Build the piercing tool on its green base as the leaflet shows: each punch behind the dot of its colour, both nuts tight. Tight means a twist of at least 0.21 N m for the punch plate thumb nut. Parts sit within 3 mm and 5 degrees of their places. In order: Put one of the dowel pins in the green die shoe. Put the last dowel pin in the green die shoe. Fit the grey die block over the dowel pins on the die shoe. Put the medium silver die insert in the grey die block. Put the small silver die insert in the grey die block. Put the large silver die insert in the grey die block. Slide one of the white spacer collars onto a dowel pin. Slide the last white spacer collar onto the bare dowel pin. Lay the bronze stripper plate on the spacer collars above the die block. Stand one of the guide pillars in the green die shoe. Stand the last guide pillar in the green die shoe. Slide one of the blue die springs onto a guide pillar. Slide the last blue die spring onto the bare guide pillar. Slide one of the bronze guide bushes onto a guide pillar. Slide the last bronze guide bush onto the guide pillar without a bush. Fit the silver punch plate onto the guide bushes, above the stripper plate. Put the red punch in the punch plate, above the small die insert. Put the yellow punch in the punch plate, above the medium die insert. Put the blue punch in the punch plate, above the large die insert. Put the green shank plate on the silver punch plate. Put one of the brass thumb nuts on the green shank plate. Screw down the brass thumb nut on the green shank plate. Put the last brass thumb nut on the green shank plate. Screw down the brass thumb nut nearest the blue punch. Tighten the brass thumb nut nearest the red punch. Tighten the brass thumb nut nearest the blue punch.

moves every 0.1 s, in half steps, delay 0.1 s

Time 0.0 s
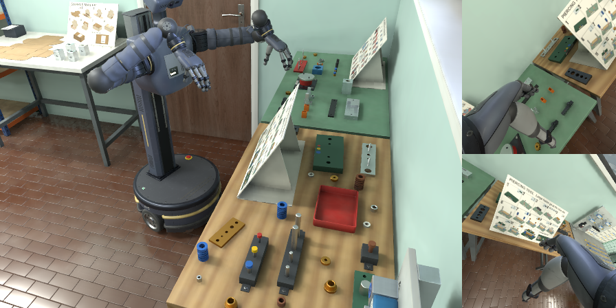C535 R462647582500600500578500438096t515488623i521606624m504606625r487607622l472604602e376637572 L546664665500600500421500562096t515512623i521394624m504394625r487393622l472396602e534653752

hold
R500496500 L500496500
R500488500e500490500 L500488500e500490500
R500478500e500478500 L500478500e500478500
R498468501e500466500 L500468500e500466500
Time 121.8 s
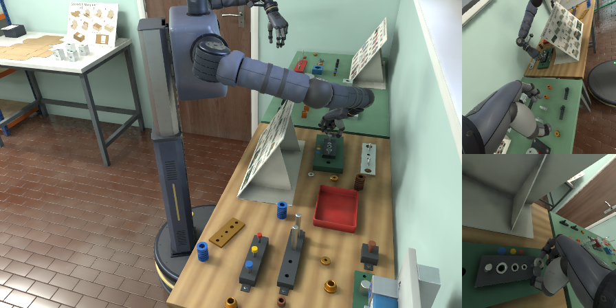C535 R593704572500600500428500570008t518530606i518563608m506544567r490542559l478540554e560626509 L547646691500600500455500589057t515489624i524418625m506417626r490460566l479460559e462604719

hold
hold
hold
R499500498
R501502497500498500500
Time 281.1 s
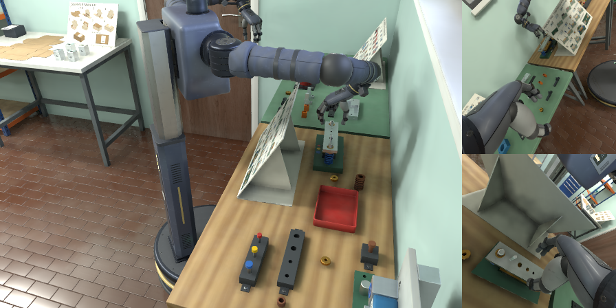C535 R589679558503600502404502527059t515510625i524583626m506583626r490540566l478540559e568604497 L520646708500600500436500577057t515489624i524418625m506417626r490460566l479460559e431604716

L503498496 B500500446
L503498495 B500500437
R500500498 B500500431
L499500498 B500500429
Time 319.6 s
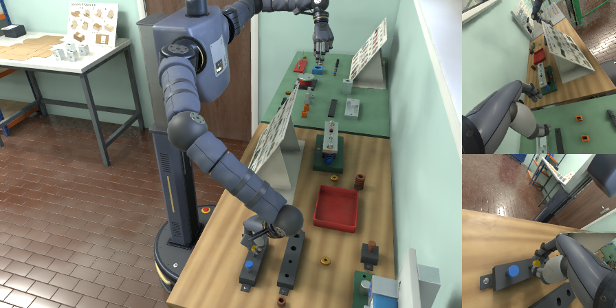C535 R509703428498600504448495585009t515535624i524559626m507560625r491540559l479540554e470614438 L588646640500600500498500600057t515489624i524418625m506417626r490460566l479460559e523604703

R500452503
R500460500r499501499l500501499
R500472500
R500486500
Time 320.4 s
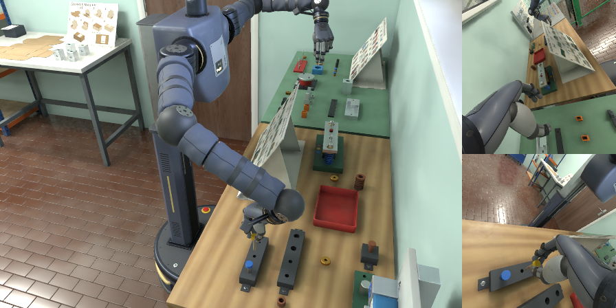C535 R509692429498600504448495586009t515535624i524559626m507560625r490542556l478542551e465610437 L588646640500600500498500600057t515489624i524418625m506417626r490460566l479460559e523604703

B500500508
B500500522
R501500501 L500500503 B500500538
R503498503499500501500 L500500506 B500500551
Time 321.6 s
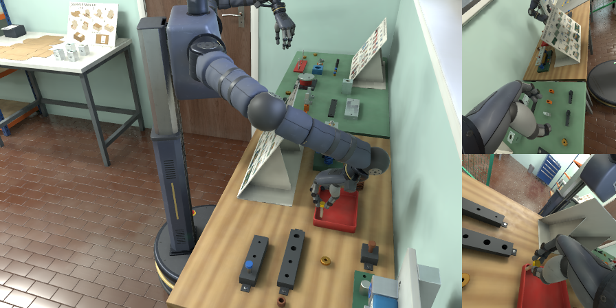C535 R564692461496600503419495558009t515535625i524559626m507560625r490542556l478542551e520610452 L553646687500600500459500591057t515489624i524418625m506417626r490460566l479460559e468604718

R499500496 B500500516
R496500495 L503500495
hold
hold
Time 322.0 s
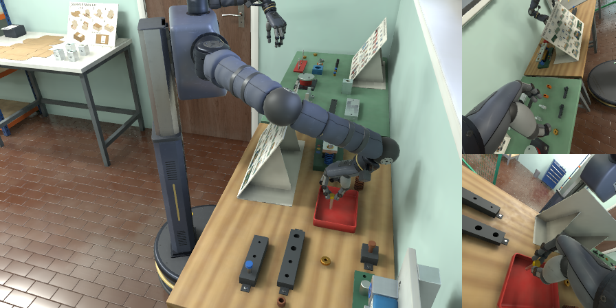C535 R570692468496600502416495553009t515535625i524559626m507560625r490542556l478542551e527610456 L546646692500600500454500589057t515489624i524418625m506417626r490460566l479460559e460604719

hold
hold
R500480506
R502460514500498500500
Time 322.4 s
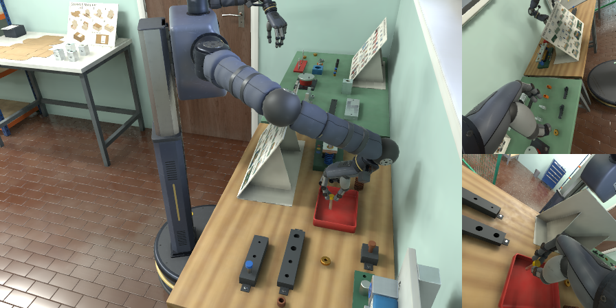C535 R570692467496600502416495554009t515535625i524559626m507560625r490542556l478542551e527610456 L546646692500600500454500589057t515489624i524418625m506417626r490460566l479460559e460604719

R509456541500492500500
R516462570501488502500
R520470590501484502500
R523478598501482502500e541490529
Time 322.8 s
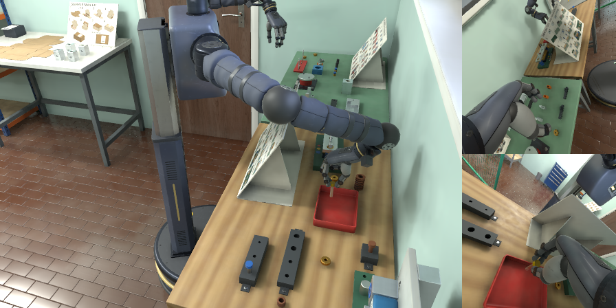C535 R572684476496600502413495549009t515535625i524559626m507560625r490542556l478542551e528607456 L546646691500600500454500589057t515489624i524418625m506417626r490460566l479460559e460604719

R523480600503482501500e549488537
R521478598503482501500
R520478596501484502500
R521480598503484501500
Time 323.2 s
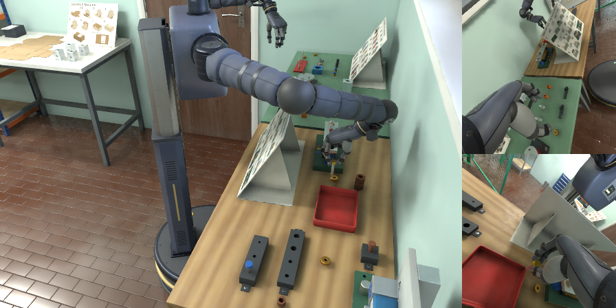C535 R577679498494600502407494536009t515535625i524559626m507560625r490542556l478542551e538605463 L546646692500600500454500589057t515489624i524418625m506417626r490460566l479460559e460604719

R523480600502482499500e551494555
R523480600500482500500e552490563
R523480598501484502500e550492570
R521480598503484501500e546498572
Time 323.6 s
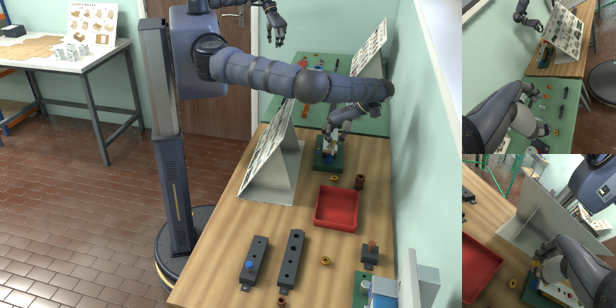C535 R582674520493600502403493524009t515535625i524559626m507560625r490542556l478542551e549604476 L546646692500600500454500589057t515489624i524418625m506417626r490460566l479460559e460604719

R521480598502482499500e544496578
R521484598502482499500e542500585
R521492600503482501500e538506593
R520502596501482502500e529512598
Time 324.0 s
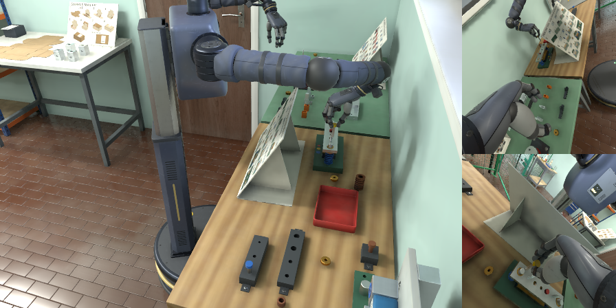C535 R587670542492600502401492511009t515535625i524559626m507560625r490542556l478542551e559604494 L546646692500600500454500589057t515489624i524418625m506417626r490460566l479460559e460604719

R518522582500486500500e523520591
R513544561500490500500e514528577
R508548533502494499500
R503536510
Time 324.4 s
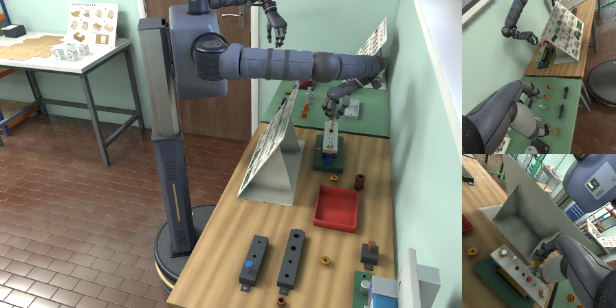C535 R590675560491600501400491500009t515535625i524559626m507560625r490542556l478542551e564608514 L546646692500600500454500589057t515489624i524418625m506417626r490460566l479460559e460604719

R500520500
R499508498
hold
hold
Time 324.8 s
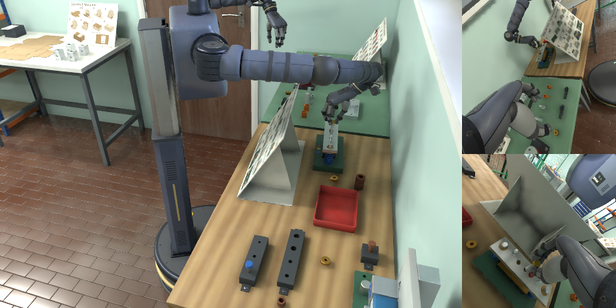C535 R591680561491600502400491499009t515535625i524559626m507560625r490542556l478542551e564611517 L546646692500600500454500589057t515489624i524418625m506417626r490460566l479460559e460604719

hold
hold
R499500498t501510497r500501500
R499502498
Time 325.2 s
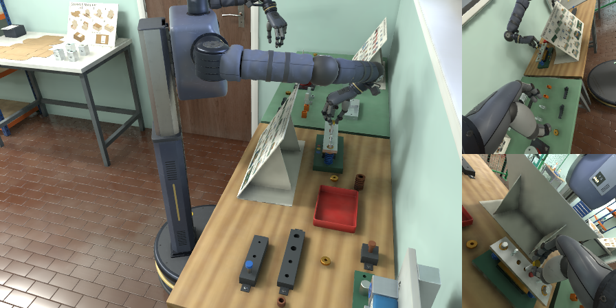C535 R591680561491600502400491499009t515535625i524559626m507560625r490542556l478542551e564611516 L546646692500600500454500589057t515489624i524418625m506417626r490460566l479460559e460604719

R500506500
R502508499
R500508500
R499506498
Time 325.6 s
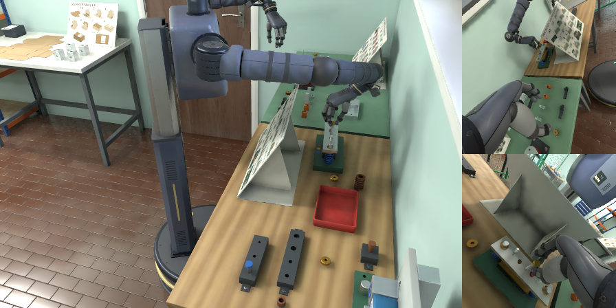C535 R591682561491600502400491499009t515535625i524558626m507560625r490543556l478542551e564612517 L546646692500600500454500589057t515489624i524418625m506417626r490460566l479460559e460604719

R499504498
hold
hold
hold
R499508503497500497500
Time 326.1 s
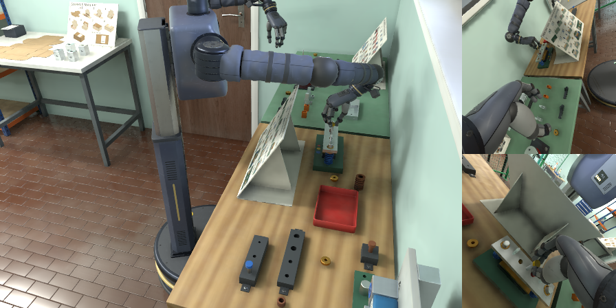C535 R591682561491600502400491499009t515535625i524558626m507560625r490543556l478542551e564613517 L546646692500600500454500589057t515489624i524418625m506417626r490460566l479460559e460604719

R497516503496498495500
R497530503497498497500
R498540501
R499536498
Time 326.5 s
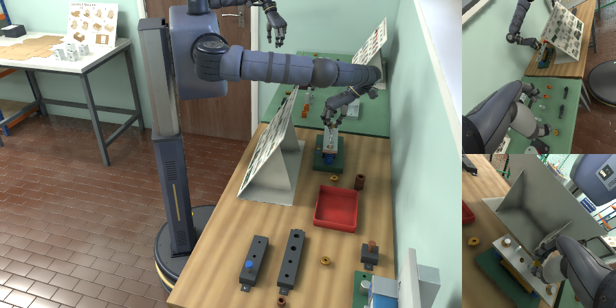C535 R591686561493600500400493498009t515535625i524558626m507560625r490543556l478542551e564614518 L546646692500600500454500589057t515489624i524418625m506417626r490460566l479460559e460604719

R500524500
R500512500
hold
hold
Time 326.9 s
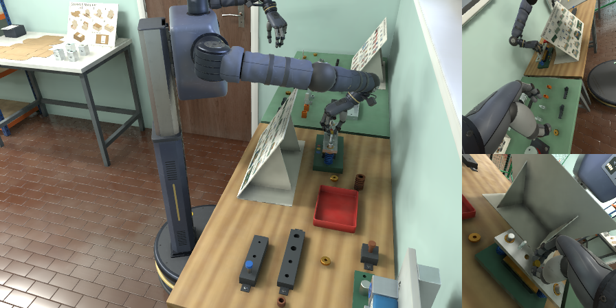C535 R591692561493600499400493498009t515535624i524559626m507560625r490543556l478542551e564618519 L546646692500600500454500589057t515489624i524418625m506417626r490460566l479460559e460604719

hold
Rt500508498i499494498m499496498
Rt500503499i500498499m500499499
Rt500499500i500501500m500501500
Rt500498500i500503500m501502500
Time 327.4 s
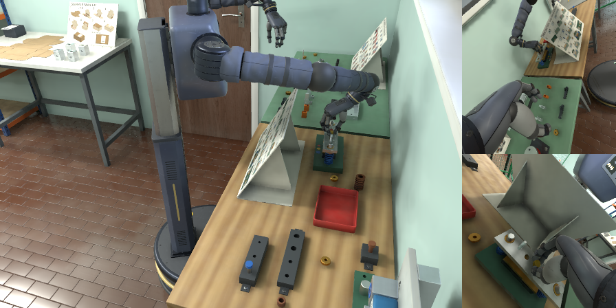C535 R591692561494600499400494498009t515535625i525558626m506560625r490543556l478542551e564618519 L546646692500600500454500589057t515489624i524418625m506417626r490460566l479460559e460604719

Rt500496500i499504500m500503500
Rt500495500i500504500m500504500
Rt500492500i499506500m500506500r500498503l501498502
Rt500492500i500504500m500503500r500497504l500499503
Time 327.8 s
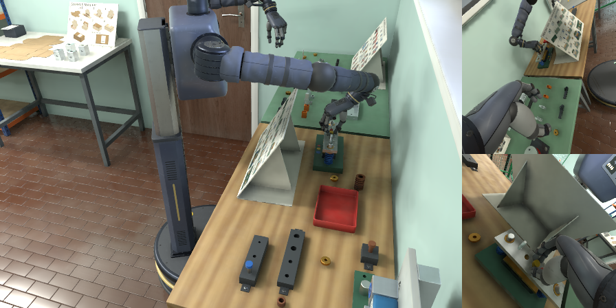C535 R591692561494600499400494498015t515533624i524563626m507563625r490543556l478542551e564618519 L546646692500600500454500589057t515489624i524418625m506417626r490460566l479460559e460604719

Rt500493500m500501500r500498506l500499504
Ri500500499l500499503
Rt500496501i500499500r500500503l501497504
Rr500500502l501498503
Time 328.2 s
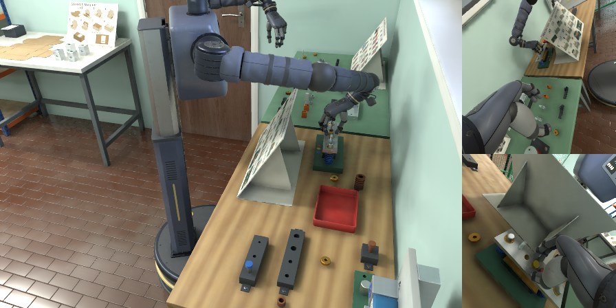C535 R591692561494600499400494498025t515527624i524566626m507566625r490540562l478541555e564618519 L546646692500600500454500589057t515489624i524418625m506417626r490460566l479460559e460604719

Rr500500502l501499503
Rt500498501r500500502
Rr500500502
R502500499l500501501
R502488499t499499500
R502470499e503474495
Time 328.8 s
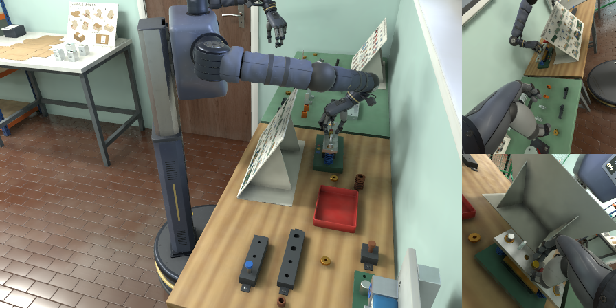C535 R591692561494600499400494498025t515526625i524566626m507566625r490540566l479539559e564618519 L546646692500600500454500589057t515489624i524418625m506417626r490460566l479460559e460604719

R500452500t500502500
R498446501
R498454501
R500468500
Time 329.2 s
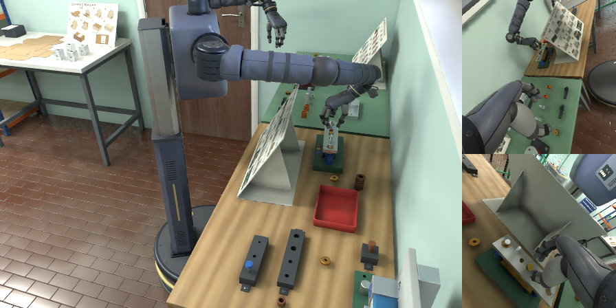C535 R591683561494600499400494498024t515527625i524566626m507566625r490540566l479539560e564612517 L546646692500600500454500589057t515489624i524418625m506417626r490460566l479460559e460604719

R500484500
hold
hold
hold
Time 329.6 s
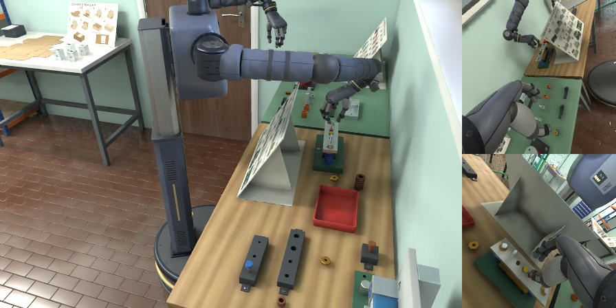C535 R591678561494600499400494498024t515527625i524566626m507566625r490540566l479539560e564610516 L546646692500600500454500589057t515489624i524418625m506417626r490460566l479460559e460604719

B500500497
B500500486
B500500470
R501500496 L503500495 B500500455
R502502493 B500500443
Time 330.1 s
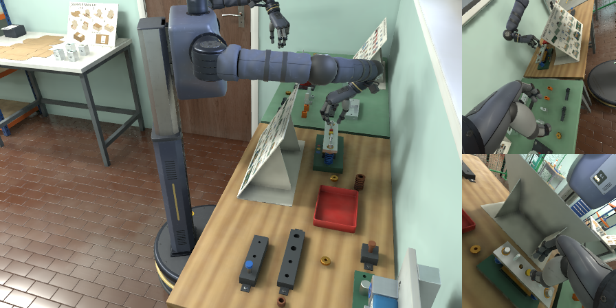C535 R590678556494600499400494502024t515527625i524566626m507566625r490540566l479539560e562610511 L551646688500600500458501591057t515489624i524418625m506417626r490460566l479460559e466604718

R501500493 L502498495 B500500435
L501498497 B500500431
B500500430
R498500501500502500500 B500500433
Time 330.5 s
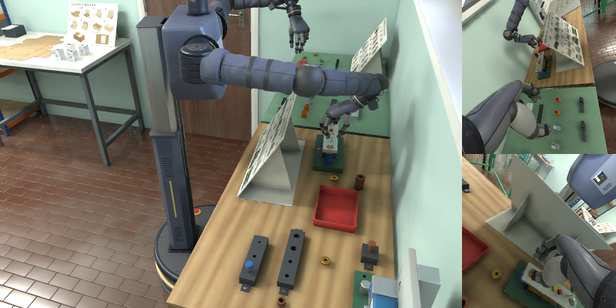C535 R583679530493600501403493521024t515527625i524566626m507566625r490540566l479539560e547610492 L571646667500600500476500597057t515489624i524418625m506417626r490460566l479460559e493604714

B500500440
R498500501500500500500 B500500450
B500500463
L498500504 B500500478
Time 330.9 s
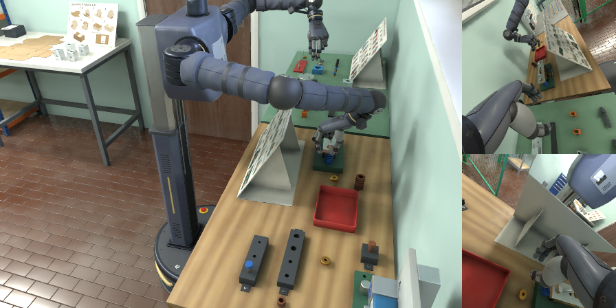C535 R573679509494600502408493538024t515527625i524566626m507566625r490540566l479539560e529610477 L584646647500600500492500600057t515489624i524418625m506417626r490460566l479460559e518604705

R501498504
L497500506
L499500504
L500500500
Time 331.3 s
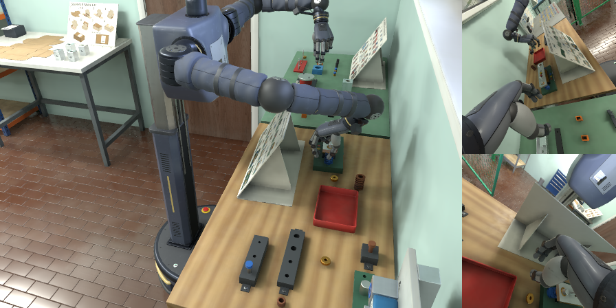C535 R569678504494600502410493543024t515527625i524566626m507566625r490540566l479539560e525610474 L587646640500600500498500600057t515489624i524418625m506417626r490460566l479460559e522604703

hold
hold
R500500500
hold
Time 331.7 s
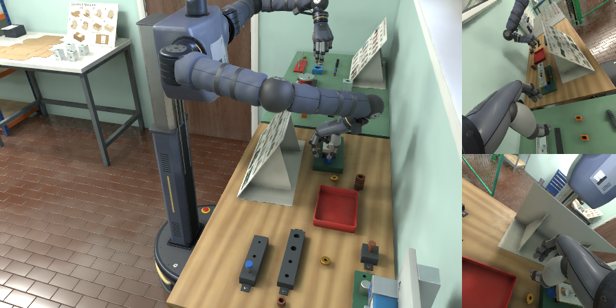C535 R569678504494600502410493543024t515527625i524566626m507566625r490540566l479539560e526610475 L587646640500600500498500600057t515489624i524418625m506417626r490460566l479460559e522604703

hold
hold
R496502479500506500500t500495499i500505499m500505500
R492502455500512500500
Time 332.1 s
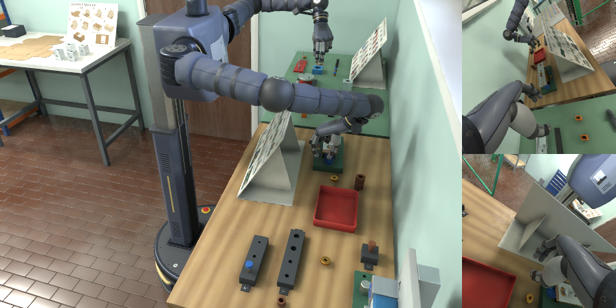C535 R569678504494600502410493543024t515527625i524566626m507566625r490540566l479539560e526610475 L587646641500600500498500600057t515489624i524418625m506417626r490460566l479460559e522604703

R489504428500518500500t500496500i500504500
R485506409500524500500e466502455
R478508399499526499500e457500450
R474506398499528499500e456496451
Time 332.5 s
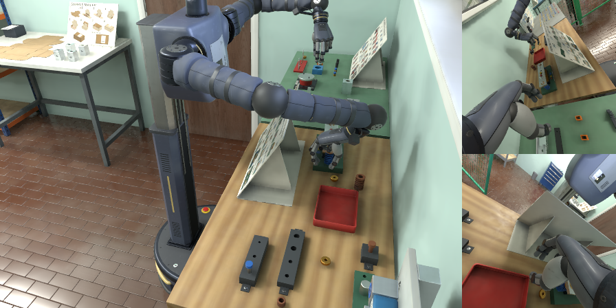C535 R567679489494600503417493555033t515523624i524571625m507571625r490540566l479539560e520611467 L587646641500600500498500600057t515489624i524418625m506417626r490460566l479460559e522604703

R469506399500528500500
R464506402500528500500
R457508406499530499500
R452508407499530499500e441500456
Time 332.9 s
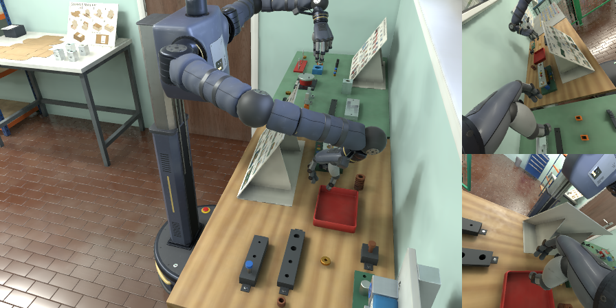C535 R560681467495600504430494571033t515523625i524570626m507571625r490540566l479539560e510611457 L587646641500600500498500600057t515489624i524418625m506417626r490460566l479460559e522604703

R444508410499530499500e443496458
R439506414499530499500e437494461
R435506418500530500500
R429508424500530500500
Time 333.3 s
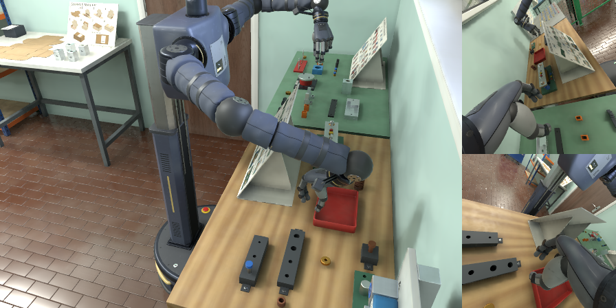C535 R549683447498600504449495586033t515523625i524570626m507571625r490540566l479539560e496611447 L587646640500600500498500600057t515489624i524418625m506417626r490460566l479460559e522604703

R425508428499530499500
R421506432497530500500
R416506439499528501500
R412508443500528500500e424490482
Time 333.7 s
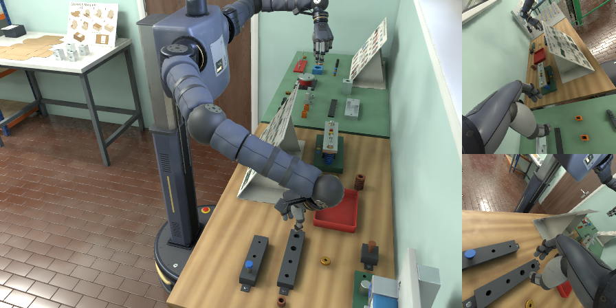C535 R532684431499600504470496595033t515523625i524570626m507571625r490540566l479539560e480611440 L587646640500600500498500600057t515489624i524418625m506417626r490460566l479460559e522604703

R411508447500528500500
R410508453500526500500
R422526462500522500500
R440544472500516500500
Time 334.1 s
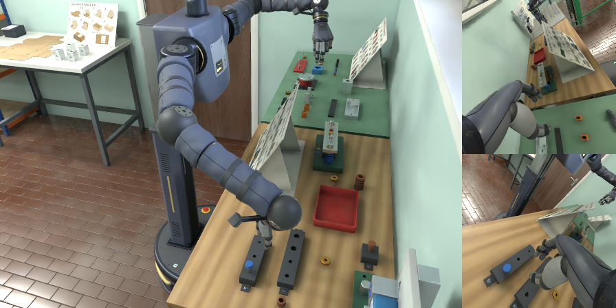C535 R513686419499600504490496599033t515523625i524570626m507571625r490540566l479539560e463610437 L587646640500600500498500600057t515489624i524418625m506417626r490460566l479460559e522604703

R468548484499510501500
R489538494
R499522499
hold
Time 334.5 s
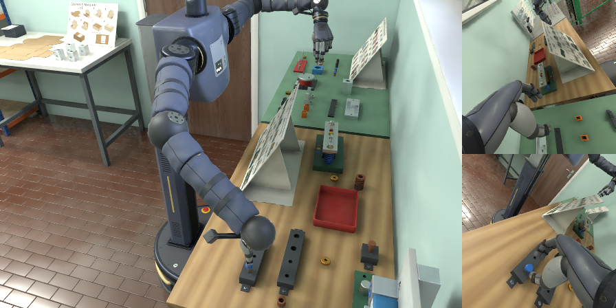C535 R504695415499600503499497600033t515523625i524570626m507571625r490540566l479539560e460613437 L587646640500600500498500600057t515489624i524418625m506417626r490460566l479460559e522604703

R500500500
hold
hold
hold
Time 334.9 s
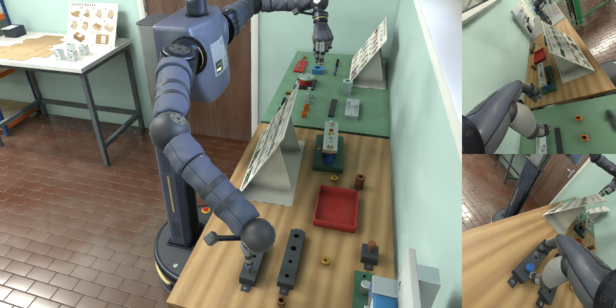C535 R504696415499600503499497600033t515523625i524570626m507571625r490540566l479539560e460614437 L587646640500600500498500600057t515489624i524418625m506417626r490460566l479460559e522604703

R501518501
R503534503500500497500
R501538501
R500530500
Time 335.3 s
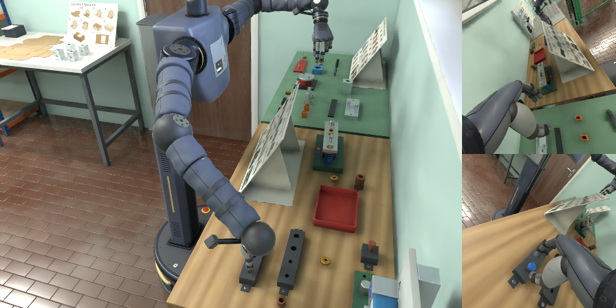C535 R504699415499600503499497600033t515523625i524570626m507571625r490540566l479539560e462615438 L587646641500600500498500600057t515489624i524418625m506417626r490460566l479460559e522604703

R500516500
R500504500
hold
R499500501t500506500i500495500m500496500
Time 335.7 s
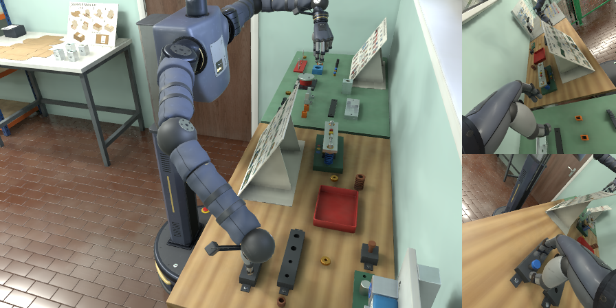C535 R505704415501600503499497600033t515523625i524570626m507571625r490540566l479539560e464618438 L587646640500600500498500600057t515489624i524418625m506417626r490460566l479460559e522604703

Ri500494500m500495500
Rt500506500i500494500
Rt500505500i500494500m500495500
Rt500505500i500494500m500495500
